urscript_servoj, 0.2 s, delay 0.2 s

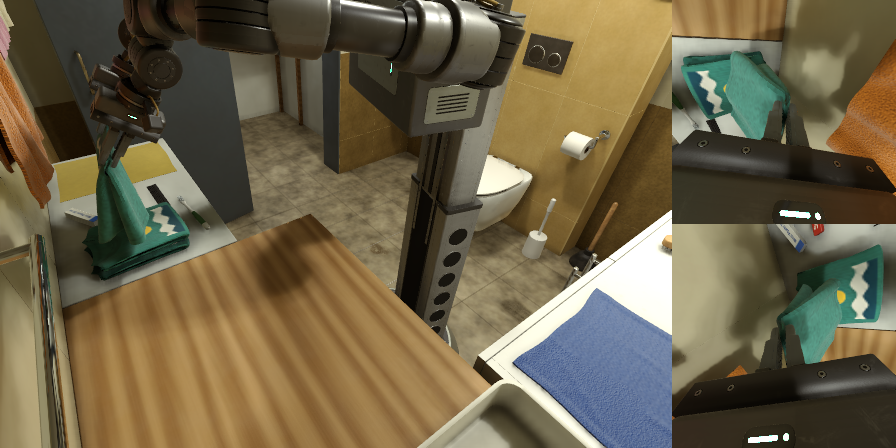R joints 111 13 -124 83 -41 -6 62, 722 -88 1166, 57 20 -80, -79 -13 -60, 7. L joints 102 6 -104 79 -69 -21 79, 698 57 1166, 61 0 -79, 79 13 60, 7. Torso joints 875. Base. Camera 498 802 1513, -25 -75 -62, -95 32 0
servoj([1.9405, 0.2185, -2.1661, 1.4433, -0.7073, -0.1029, 1.0810]) # right
rq_move(238) # right
servoj([1.7883, 0.1132, -1.8069, 1.3825, -1.2027, -0.3714, 1.3848]) # left
rq_move(238) # left
set_torso([0.875])
set_base([0.000, 0.000, 0.0000])

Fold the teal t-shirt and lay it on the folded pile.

servoj([1.8636, 0.2500, -2.1435, 1.3314, -0.5767, -0.1141, 0.8682]) # right
rq_move(240) # right
servoj([1.7664, 0.0378, -1.8483, 1.2699, -1.1921, -0.4657, 1.4319]) # left
rq_move(239) # left
set_base([0.000, 0.000, -0.0001])
